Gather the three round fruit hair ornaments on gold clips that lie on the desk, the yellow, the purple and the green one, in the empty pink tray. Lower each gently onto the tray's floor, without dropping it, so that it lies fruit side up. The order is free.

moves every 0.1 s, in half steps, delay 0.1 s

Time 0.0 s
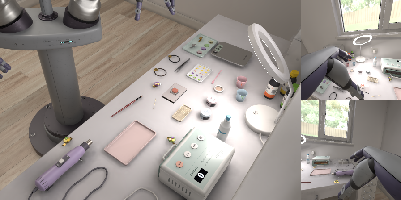C545 R392655434570569479526449418105t516488636i528615637m506616638r482616634 L512632488519583448403523502106t517512636i528385637m506384638r482384634

hold
Lm500501500
Lm500519500r501510502
Lm500542495r504541499
Lm500563476r506569479
Li500501500m500557461r505567459
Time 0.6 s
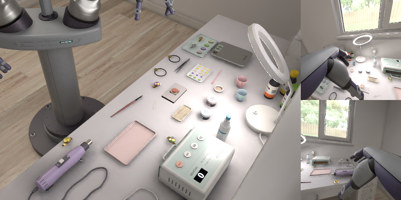C545 R392655434570569479526449418105t516488636i528615637m506616638r482616634 L512632488519583448403523502089t517512636i528385637m505429631r486428631

Lm500534468r503539464
hold
Lm500503495r500505490
Li500501500r500503492
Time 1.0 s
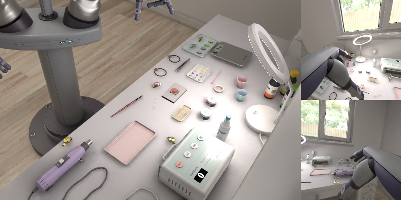C545 R392655434570569479526449418105t516488636i528615637m505616638r482616634 L512632488519583448403523502071t517512636i528386637m505463599r489468595

L505512497499502502500t500494501i499509501
L511532495499504504500t500489501i499514501
L524558490498508509500t500487501i499514501r500500499
L535580482495510512500t500488500i499512500
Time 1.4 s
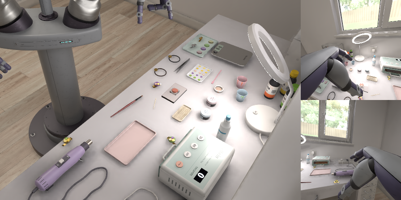C545 R392655434570569479526449418105t516488636i528615637m505616638r482616634 L514639486514583446402520505054t517502637i527400638m506463599r489469589

L541596480495512514500t500489500i499511500
L539604483495512515500t500489500i499510500
L533608490495512515500t500489500i499509500
L526610496495512515500t500491500i500505500
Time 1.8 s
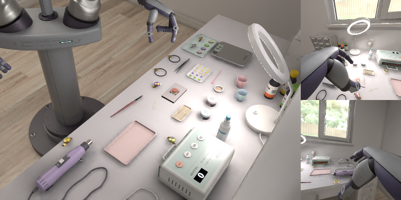C545 R392655434570569479526449418105t516488636i528615637m505616638r482616634 L522661482499582443401509514033t517488637i526413639m505463599r489469589

L514610505495514515500t500498500i500505499r500500499
L503612512495514515500t501486498i499517496m500502496r500501496
L493606512495512514500t500498500i500501500m500501500r500500499
L488602511493510514500t500491499i499507499m500501499r500500499
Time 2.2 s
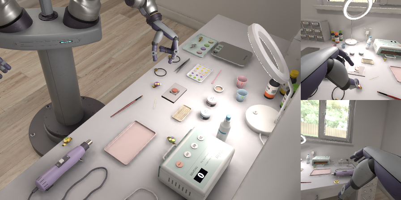C545 R392655434570569479526449418105t516488636i528615637m505616638r482616634 L522685484483579441403497525016t517477636i525425637m505465597r489470586

L487586507495510512500t500505501i501492502m500499502r500499502
L489562498496508509500t500504500r500500502
L493536496
L498514499
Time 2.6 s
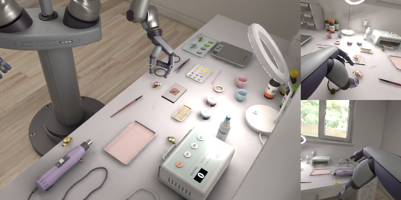C545 R392655434570569479526449418105t516488636i528615637m506616638r482616634 L519699484474575440405491530024t517481637i525417639m506464599r489469588

L500502500500500500500
hold
Lt500498500i500501499
L500502498
L499504494i500501500
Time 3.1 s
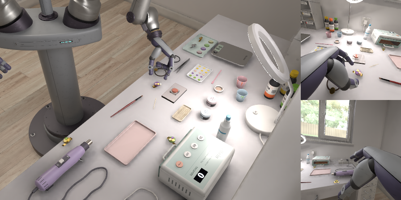C545 R392655434570569479526449418105t516488636i528615637m505616638r482616634 L519699484474575440405491530023t517480637i525418638m506464599r489470588

L496506493
L496508493
L496508493
L498508492
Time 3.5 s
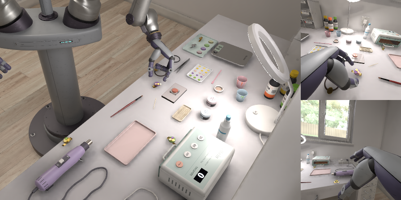C545 R392655434570569479526449418105t516488636i528615637m506616638r482616634 L518701483474575440405491530022t517480637i525418638m506464599r489470588

L498508492
L498508492i500501500
L498508492i500502500
L498508492t500490499i499511498m500501498r500500497
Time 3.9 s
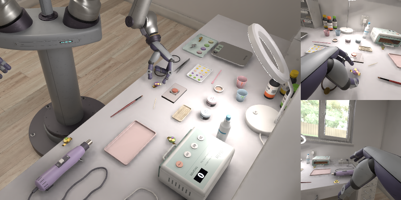C545 R392655434570569479526449418105t516488636i528615637m505616638r482616634 L518703481474575440405491530022t517480637i525419638m505464599r489470588

L498508492t500498500i500502500m500499500r500499500
L498508492t500492499i499508498m500500499r500500499
L501508494t499502501i500496501m500500501r500500501
L503510495
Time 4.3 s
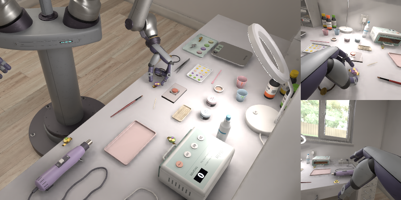C545 R392655434570569479526449418105t516488636i528615637m506616638r482616634 L518704479474575440405491530012t517473636i525426637m505464598r489469587

L503510495r500500501
L503510495t500502500
L503510495
L499498502
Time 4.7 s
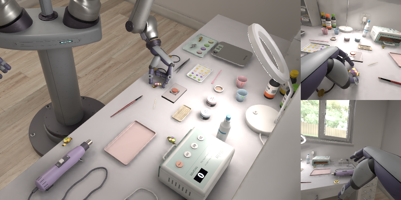C545 R392655434570569479526449418105t516488636i528615637m505616638r482616634 L518706478474575440405491530018t518478637i525422638m505464599r489469588

hold
hold
hold
hold
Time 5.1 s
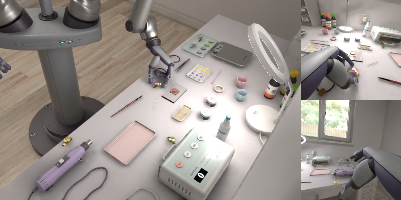C545 R392655434570569479526449418105t516488636i528615637m506616638r482616634 L518705479474575440405491530018t517477637i525421638m506464599r489469588

hold
L500500498t500494500i499506500
L499500496t500488500i499512500
Lt500491500i499509500
Lt500495499i500505499m500500499r500500499
Lt500492498i499508497m500502495r500502495
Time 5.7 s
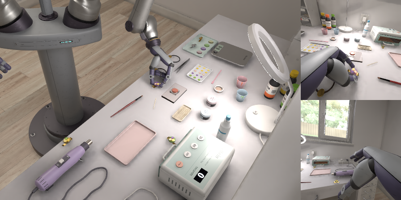C545 R392655434570569479526449418105t516488636i528615637m505616638r482616634 L518705478474575440405491530006t517469637i524430639m505464599r489469588

Lt500494499i500506498
L500498498t500496499i500504499m500502495r500501495
L497486497m500502495r500501495
L496474491m500502495r500501495
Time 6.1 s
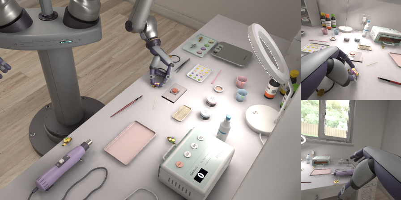C545 R392655434570569479526449418105t516488636i528615637m505616638r482616634 L518705478474575440405491530003t516468637i524431638m506466593r489471582

L490464474m500501496r500500496
L481460453
L471462429500498500500m500500498r500500498
L467472413t501495499m500500498
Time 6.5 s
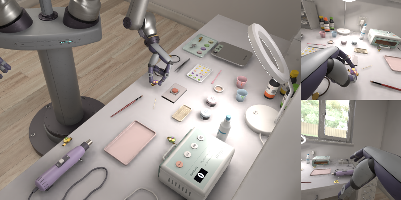C545 R392655434570569479526449418105t516488636i528615637m505616638r482616634 L515697471474575440405491530003t516468637i524431638m505467588r489471577

L463478404500498500500
L461486404500496502500i500505498r500500499
L459492403i500504499m500500498
L460494401500498500500t502495499i500505499r500500499
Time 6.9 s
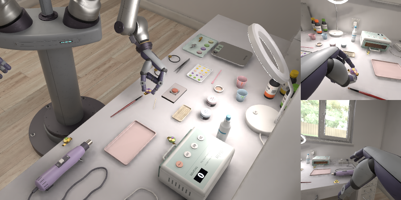C545 R392655434570569479526449418105t516488636i528615637m506616638r482616634 L506693450475575439404490527003t516468637i524431638m505467586r489472576

L462496402t502494499i500506499m500500498r500500498
L462498402500498500500t502493499i500508498m500500497r500500496
L462502400500496500500t501494499i499507498m500501496r500500496
L461504402t501493498
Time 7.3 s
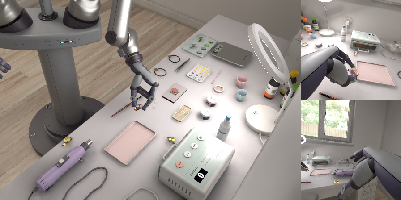C545 R392655434570569479526449418105t516488636i528615637m506616638r482616634 L498693428476576439404491526002t517468637i524431638m505467583r489472573

L461506402500498500500t501492498i499508497m500500497
L462510402t501491498i499510497m500500498r500500499
L466516409498498500500t502490498m500500498
L469518419498496500500
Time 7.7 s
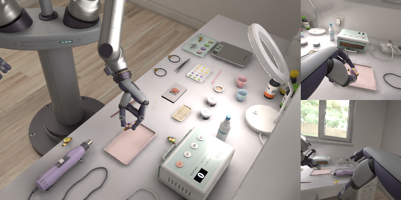C545 R392655434570569479526449418105t516488636i528615637m505616638r482616634 L489695407478576439403491524002t516468637i524431638m506468580r489472571

L478524441
L488524468
L497516486
Lt502494499i499507498
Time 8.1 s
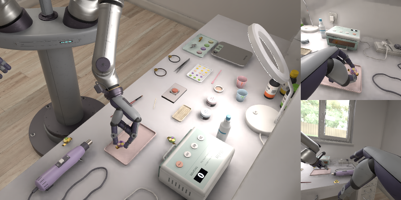C545 R392655434570569479526449418105t516488636i528615637m506616638r482616634 L485700396478576439403491522001t516467637i524431638m505468579r489472571

Lt502497499i499504499m500500502
Lm500500504r500500502
L500502500m500499505r500500503
L503510503m500499504r500500504
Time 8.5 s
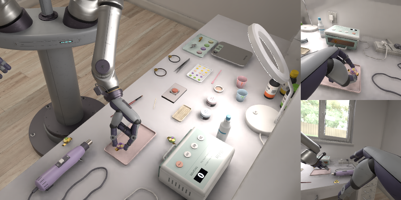C545 R392655434570569479526449418105t516488636i528615637m506616638r482616634 L485700396478576438403491523002t517468637i524431638m505468582r489472572

L504518507
L504518507
L501514504m500500502r500500501
L500510502
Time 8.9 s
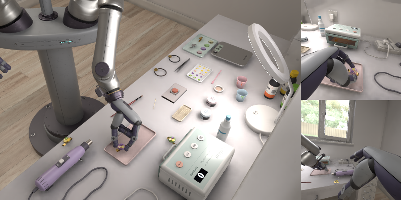C545 R392655434570569479526449418105t516488636i528615637m505616638r482616634 L486703397478576438403491523003t517468637i524431638m505467585r489472575

Lt501497499i500503499m500500501
L502502501t500499500i500501500m500500499
L502502500t500501500i500499500
L500502500t500501500i500499500
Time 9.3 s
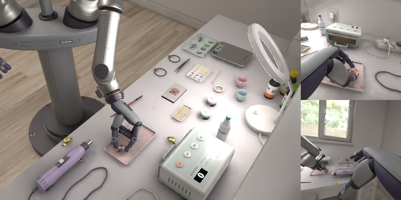C545 R392655434570569479526449418105t516488636i528615637m505616638r482616634 L486704397479576438403491522004t517469637i524430638m506467585r489472576

Lt500502500i500498500
Lt500503500i500498500
Lt500505500i500494500m500500502r500500502
Lt500503500m500498507r500499507
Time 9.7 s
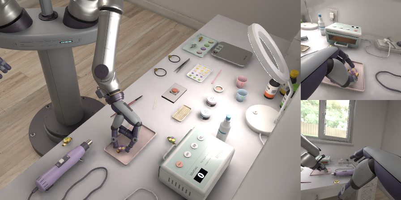C545 R392655434570569479526449418105t516488636i528615637m505616638r482616634 L486705397478576438403491523008t517472637i524428638m505467585r489472576

Li500497500m500497509r500498509
L500494500t500502500i500498500m500497509r500498508
L496480501m500498506r500499505
L484464504500502500500t500504500i500497500m500499504r500499503
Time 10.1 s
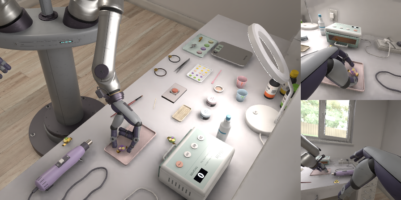C545 R392655434570569479526449418105t516488636i528615637m505616638r482616634 L486704397479576438403491522015t517475637i525423639m505464595r489470585

L463454511500506500500t500505500i500496500
L441452520500510500500r500500501
L420464527500514500500t500502500r500500501
L405480531500516500500
